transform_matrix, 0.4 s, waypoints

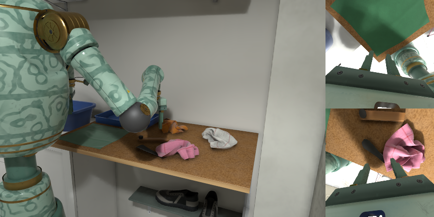R 350 -351 117, 0 1 -100, 67 -74 -1, 60. L 322 83 137, 0 0 -100, -77 -64 0, 35. Base. Camera -486 -799 440, 87 42 -25, 43 -90 1
right matrix: 0.743 0.669 0.001 0.350 0.669 -0.743 0.008 -0.351 0.006 -0.005 -1.000 0.117; gripper: 0.060
left matrix: 0.643 -0.766 -0.001 0.322 -0.766 -0.643 -0.002 0.083 0.001 0.002 -1.000 0.137; gripper: 0.035
base: 0.000 0.000 0.000

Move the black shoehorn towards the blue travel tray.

right matrix: 0.437 0.900 0.006 0.349 0.900 -0.437 0.009 -0.329 0.011 0.002 -1.000 0.080
left matrix: 0.236 -0.972 0.003 0.308 -0.972 -0.236 -0.008 0.130 0.008 -0.001 -1.000 0.122
